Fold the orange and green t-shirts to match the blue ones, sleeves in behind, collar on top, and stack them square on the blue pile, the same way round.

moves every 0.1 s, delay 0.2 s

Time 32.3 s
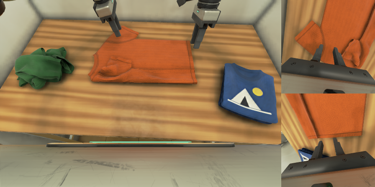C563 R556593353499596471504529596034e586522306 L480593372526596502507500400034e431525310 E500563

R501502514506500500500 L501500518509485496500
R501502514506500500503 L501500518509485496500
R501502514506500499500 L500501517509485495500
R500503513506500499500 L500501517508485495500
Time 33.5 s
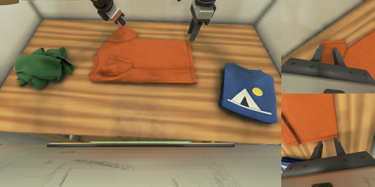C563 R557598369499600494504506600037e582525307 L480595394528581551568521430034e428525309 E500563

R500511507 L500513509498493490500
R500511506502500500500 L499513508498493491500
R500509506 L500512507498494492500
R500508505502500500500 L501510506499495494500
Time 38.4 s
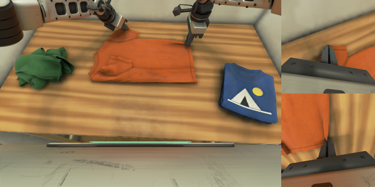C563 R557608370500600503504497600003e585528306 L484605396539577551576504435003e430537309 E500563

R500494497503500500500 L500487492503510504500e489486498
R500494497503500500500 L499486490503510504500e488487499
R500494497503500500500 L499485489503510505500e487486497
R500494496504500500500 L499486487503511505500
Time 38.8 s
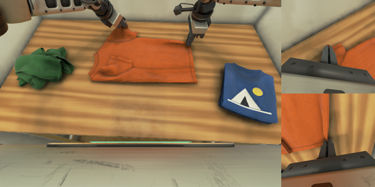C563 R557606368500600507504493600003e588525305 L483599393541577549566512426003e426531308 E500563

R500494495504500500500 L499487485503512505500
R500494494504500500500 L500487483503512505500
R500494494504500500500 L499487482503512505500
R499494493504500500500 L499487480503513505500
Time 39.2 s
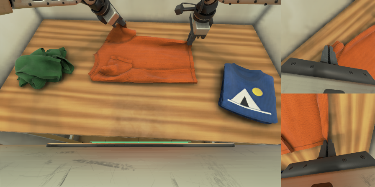C563 R557603366500599513504487599003e593522303 L483593387543578545551520416003e420526306 E500563

R499495493504500500500 L499488479503513506500
R500496492504500500500 L499490477503513506500
R500496492504500499500 L499491476503514506500
R499496492504500499500 L499493475503514506500
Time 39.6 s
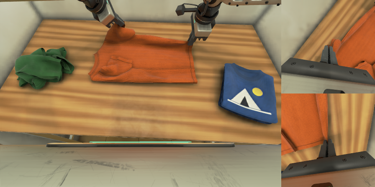C563 R557601363500598519504481598003e597519300 L482588377545580541532528410003e413521303 E500563

R500497492504500500500 L499494475503514506500
R500498491504500500500 L498496474504514506500
R500499491504500500500 L498498474504514506500
R499499491504500500500 L498500474504514506500
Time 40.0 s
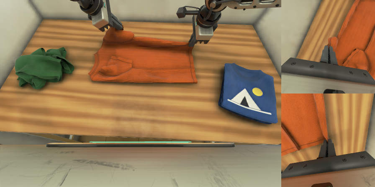C563 R557600359501597525504475597003e601517297 L482585366545582536510535407003e407518300 E500563

R500501491504500500500 L499502474504514506500
R500502491505500500500 L499503474504514506500e492493493
R500502492505500500500 L499505476504514507500
R500502493504500500500 L499506477504514507500
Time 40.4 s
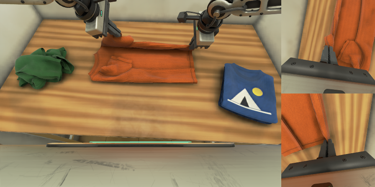C563 R556600355501595532504468595003e604516295 L481586355545584532487541410003e402516296 E500563

R499503493504500500500e507505495 L499509478504513506500
R499504493504500500500e507508495 L499510480504513506500
R500505494504500499500e506508496 L500510481504513506500
R500505494504500499500e504505497 L499511483504513506500
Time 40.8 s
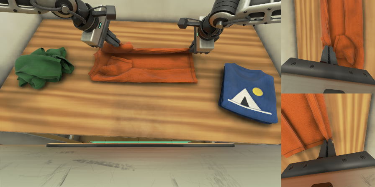C563 R556601352501593537503463593003e607517293 L481589346543586528466544417003e400515295 E500563

R500505495504500500500 L499512485503512506500
R500505496504500500500 L499513486503511505500
R500505496503500500500 L499512488503511505500
R500505496503500500500 L499512490504511505500
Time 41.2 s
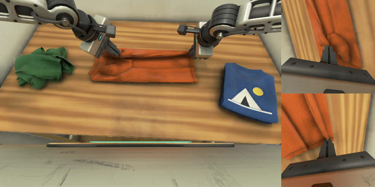C563 R556603350502590543503457590003e608519291 L480594339540588525448545427003e400515294 E500563

R500505497503500500500 L500512491503510505500
R500505498503500500500 L500512492503510505500
R500505498503500500500 L500512494503509504500
R500504498503500500500 L500511495503508504500e505500504
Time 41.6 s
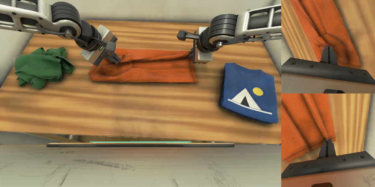C563 R556605349502589546503454588003e609521291 L480599335538590524434544439003e401516295 E500563

R500504499 L500509496502507503500e506499504
R500504499502500500500 L500507498502507503500
L499505499
hold
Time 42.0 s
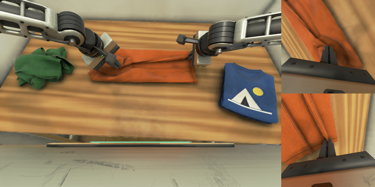C563 R556607348501587549503451587003e610523290 L480603333536590523426543449003e403516297 E500563

hold
hold
hold
R500499500500500500514 L500500500500500500514
R500498498 L500498498
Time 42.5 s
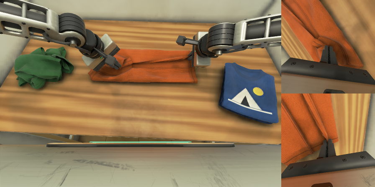C563 R556607348501587550503450587003e610523290 L480603333536591523425542449003e403517297 E500563

R500496496500500500522 L499496496500500500517
R500495495 L499496495
R500496495 L499496495
R500497496 L500497496
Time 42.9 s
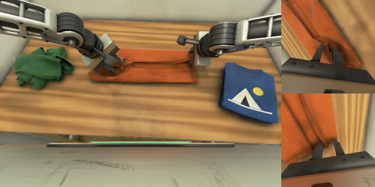C563 R556605347502587550503450587034e611522289 L480602332536591523425542449034e402516296 E500563

R499496497 L500497497
R500493496 L499494496
R500489494 L499489494
R500482493e505489494 L499481493
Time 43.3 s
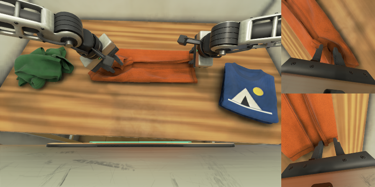C563 R556603345501587550503450587034e612521288 L479600330536591523425542449034e401515295 E500563

R500476494e505486493 L499476493
R499473495e503486494 L499473495
R499475496 L499475497
R500484498 L500484498
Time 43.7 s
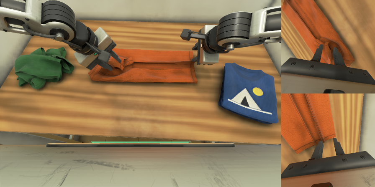C563 R556594342501587550503450587034e614517285 L479591327536591523425542449034e398510292 E500563

hold
R500500501
L500500501
hold
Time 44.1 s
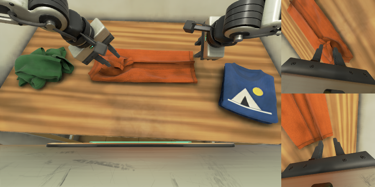C563 R556590342501587550503450587034e614515284 L479587327536591523425542449034e397508290 E500563

hold
L502500503501502502500
L504500505502503504497
L505501507503504506500
L505501508503504506500
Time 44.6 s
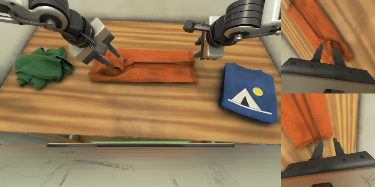C563 R556590342502587550503450587034e614515284 L479587328534591523423541451033e399508292 E500563

L505502510503505507500
L505503512504505507495
L506504513504505508500
L506504513504506508497
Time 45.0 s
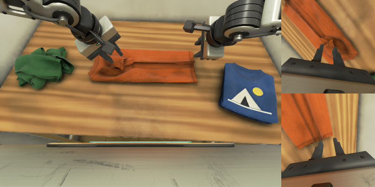C563 R556590342502587550503450587034e614515284 L482587332527593525416536458026e406506296 E500563

L507505515504506509500
L506506517504506509497e525496512
L507507518505507509500
L507508519505507509500
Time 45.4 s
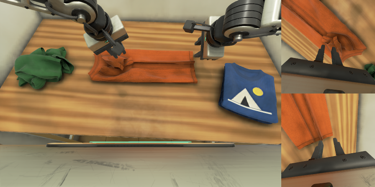C563 R556590342502587550503450587034e614515284 L484590338517594529409527468020e415505302 E500563

L506512523503508510500
L506516526502508510500
L506523521502508509500
L505527511502506507500
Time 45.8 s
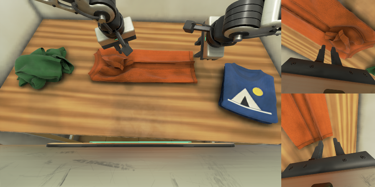C563 R556590342502587550503450587034e614515284 L487594347507594533403514480020e426507307 E500563

L502524494501504504500
L499518478e495513501
L497510466e486509498
L494504460
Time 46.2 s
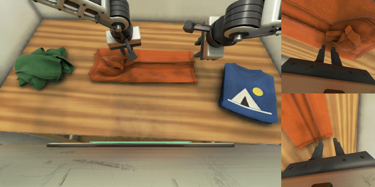C563 R556590342501587550503450587034e614515284 L489604349501594534401506488020e431513309 E500563

L491500459
L489499461500499500500
L492493467500495499500
L498485473500492497500
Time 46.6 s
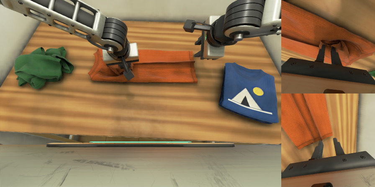C563 R556589342501587550503450587034e614515284 L486606332502594534401506488020e425513307 E500563

L502477480500490496500
L504474485499489496503
L504476492498489497500
L504481497498489497506
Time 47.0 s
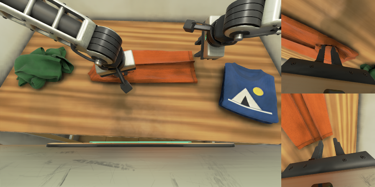C563 R556589342501587550503450587034e614515284 L485598321502594535404511476020e422509305 E500563

L504484500499490497500e500490498
L504486501498491497500e500491498
L503488502498492497500
L502491502499492497504
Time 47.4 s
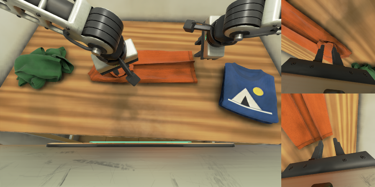C563 R556590342501587550503450587034e614515284 L487590320501594533409515461026e422505304 E500563

L503492502499493498500
L503493502499494498500
L502496502
L500499501
